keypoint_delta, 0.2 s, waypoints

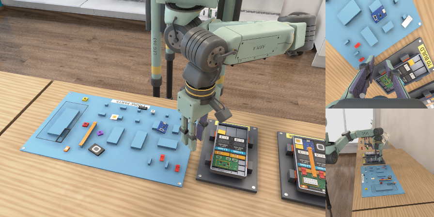R 79 503 468, 0 100 0, 78 0 63, 28. Camera 1433, 0 66 75, 100 0 0

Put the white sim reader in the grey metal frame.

R471500518490500516506500488
